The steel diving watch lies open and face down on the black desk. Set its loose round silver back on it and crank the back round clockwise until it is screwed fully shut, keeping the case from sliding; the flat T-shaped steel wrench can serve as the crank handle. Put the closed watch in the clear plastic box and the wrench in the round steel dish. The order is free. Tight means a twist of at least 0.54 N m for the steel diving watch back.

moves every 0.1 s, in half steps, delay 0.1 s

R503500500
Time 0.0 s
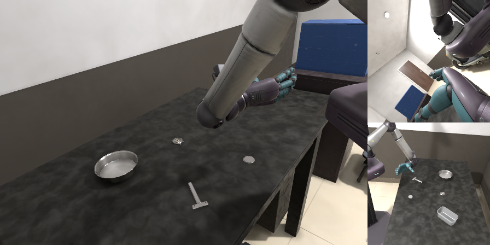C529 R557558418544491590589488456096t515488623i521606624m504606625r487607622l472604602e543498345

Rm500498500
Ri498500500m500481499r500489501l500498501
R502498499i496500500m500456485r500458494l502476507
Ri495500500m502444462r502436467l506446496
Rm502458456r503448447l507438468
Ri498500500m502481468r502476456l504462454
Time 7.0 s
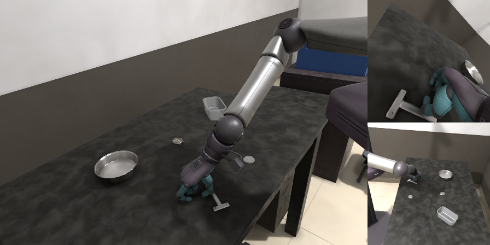C529 R496636375500600500404500472019t517523607i517570607m506543574r490540566l478539559e576535435

R512474499t500500499
R527458496i499501500
R543454492501498502500e532472521
R560470487500496500500i500500499e542492524
R566490485t500500501i500499500e542514522
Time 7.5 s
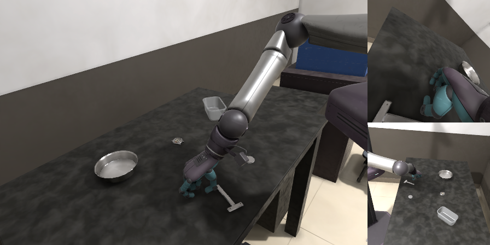C529 R502629374500600500404500471019t517523606i517571607m506543574r490540566l478539559e582531438

R557516487500498500500e537532518
R542532490500498500500
R525538494
R510534497
R503522498
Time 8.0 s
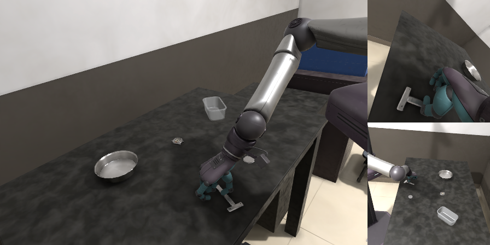C529 R510635372500600500405500470019t517523606i517570608m506543574r490540566l478539559e587539440

hold
R502510499
hold
hold
R504490499500498500500t501499502
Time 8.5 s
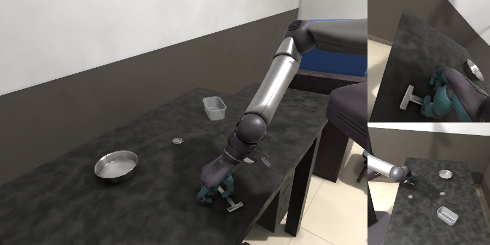C529 R510635372500600500405500470018t516524605i517570608m506543574r490540566l478539559e586538440

R509472499500494503500t501499503e510474507
R528460495500490503500e521466512
R546464492498488501500t501500500e528464515
R550492491500488500500t500500499e525488511
R541522493500490500500e520514508
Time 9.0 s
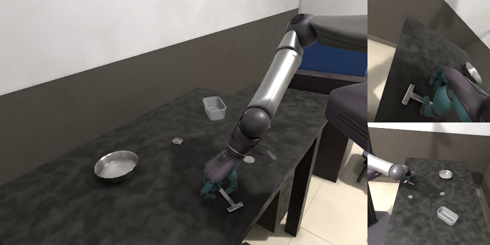C529 R516630371500600500407500463019t517523607i517570608m506543574r490540566l478539559e590533442

R525538494t499500499e512532504
R512536496e504532499
R506524498e502522499
R503510498e499510498
Ri500501500e500504500
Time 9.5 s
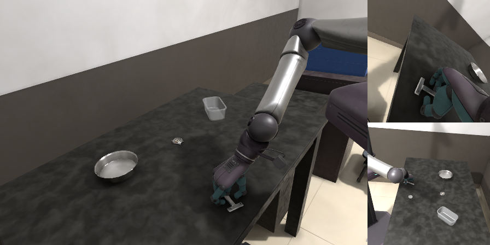C529 R519636371500600499408499461019t517523606i517570607m506543574r490540566l478539559e592538442

hold
Ri500501501
Rt501504501i500496501
hold
hold
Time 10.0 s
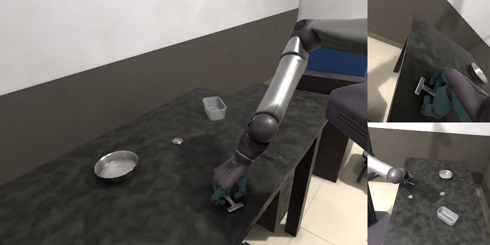C529 R519636371500600499408499461015t517525606i517568607m506543574r490540566l478539559e592538443

Rt500503500i500496500
Ri500495500
Rt500502500
Rt501503500i501496501
Rt501503500i501496501
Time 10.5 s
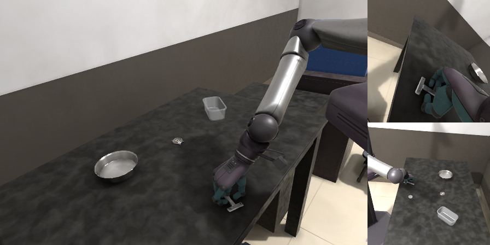C529 R520636371500600499408500461010t517529606i518563607m506543574r490540566l478539559e592538442

Rt500503500
Rt500503500i500496500
Rt500504500i500496500
Ri500496500
Rt500503500i500496501
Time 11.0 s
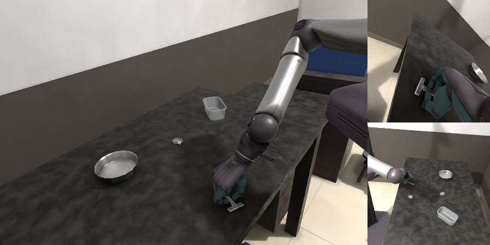C529 R519636370500600499408499461002t517533606i518558607m506543574r490540566l478539559e592538442

Rt500500499i500499500m500500499
Rt501502498i501497498m500500497r500500498l501500498
Rt501503498r500500497
Rt501505498i501496498m500500497l501501497
Rt500504499m500500497r500500497e474472491
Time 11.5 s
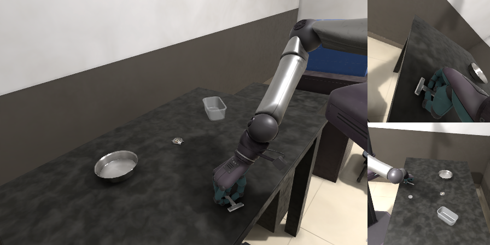C529 R519636371500600499408499461002t518534606i519558607m506543571r490540563l479539557e592538443

R502502499m500500497r500500497l501500498e451444486
Rt500503499m500500497l500500498e438424475
Rm500500497r500500497l500500498e435426467
Re437432464
Rm500500497r500501497l500501498e445440463
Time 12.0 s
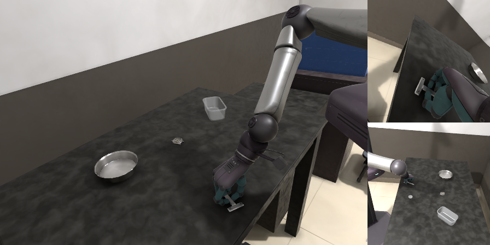C529 R519636371500600499408499461002t518534606i519558607m506543567r490540559l479540554e581524438

Re449446463
Re448448458
Rm500501498r500501498l500501498e448450454
Re449450453
Re451456449
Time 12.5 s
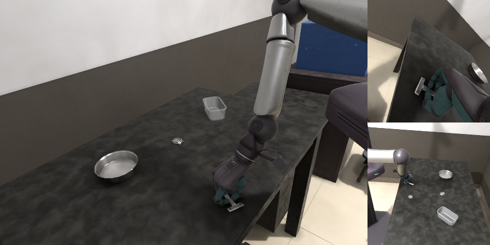C529 R519636371500600499408499461002t518534606i519558607m506544563r490542556l478541551e570513429

Rm500501499r499501499e452458446
R502498499e457460447
R502490499e470464458
R502482499e484466470
R502474499
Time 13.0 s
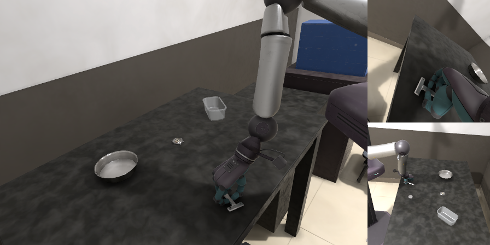C529 R519634371500600499408500461003t518534606i519558607m506545563r490542556l478542551e563505420

R502466499
R502450499501500502500t500504498i501495498r500501500
R499432498501502509500
R494414502501506522500
R481406508502508538500
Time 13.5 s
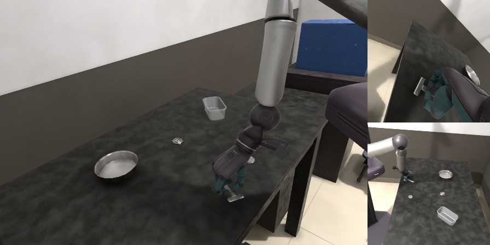C529 R519623371495600500408495462003t518534606i519557608m506545563r490543556l478542551e567494418

R455410520505512555500
R429426531504514568500
R403446539504516575500
R384466548503518569500
R374482550500520552500
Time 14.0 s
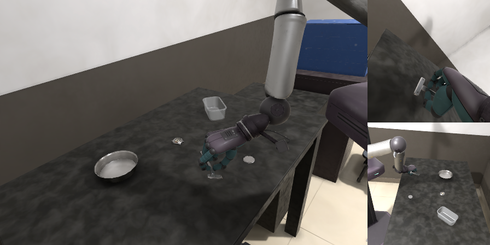C529 R501607378450586506416454471003t518534606i520557608m506545563r490543556l478542551e573501427

R368490552498520531500
R363496553493520515500
R361498552491520504500e466538483
R360498555489520495500
R360498555487520482500
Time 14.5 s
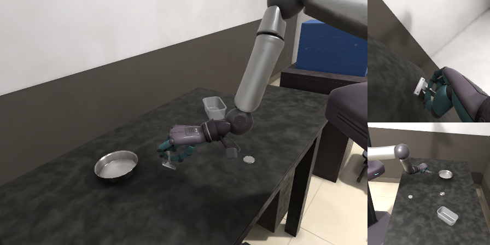C529 R467606392442581511419443487003t518534606i520557608m506545563r490543556l478542551e566511425

R357500557483520463500
R359502553479518449500
R371504547478516445500
R385506538480514448500
R400512529483510458500
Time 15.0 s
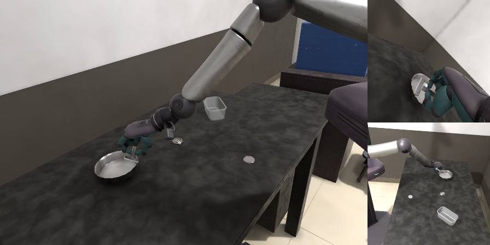C529 R442610404473596504404473504003t518534606i520557608m506545563r490543556l478542551e550509405

R413518520488508469500
R439528511493506480500
R463534504497504490500
R484526499499502496500
R497514500
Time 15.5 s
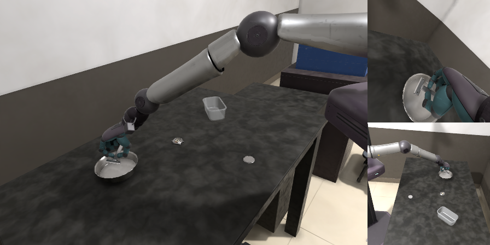C529 R430617407488599499401488509003t518534606i520557608m506545563r490543556l478542551e540527389

hold
hold
hold
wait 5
R503504500
R501510502
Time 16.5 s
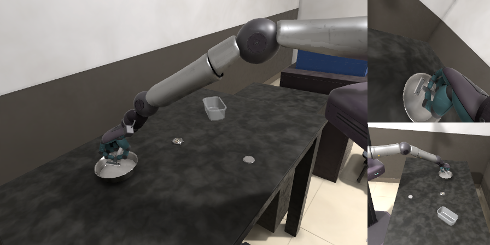C529 R430618407488599499401488509003t518534606i520557608m506545563r490543556l478542551e540528389

R501512502
hold
hold
hold
hold
R503502498e499512498
